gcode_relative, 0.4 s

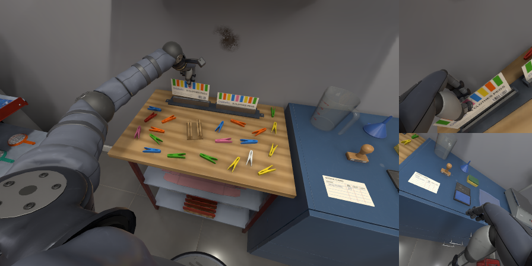R 350 -450 209, 0 0 -100, 100 0 0, 96, tips 15 -12 123, 21 106 124, 4 106 125, -13 107 122, -28 104 102. L 706 438 126, 9 4 -99, -98 -19 -10, 0, tips 16 -39 124, 23 -52 125, 6 -50 125, -10 -43 56, -22 -42 51. Base. Head 31 47. Camera 118 40 547, 58 34 -74, 51 -86 0

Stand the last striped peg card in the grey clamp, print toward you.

T2 G91 G1 X0.2 Y-1.7 Z-11.1 A0.2 B0.1 C-0.3 S0.0
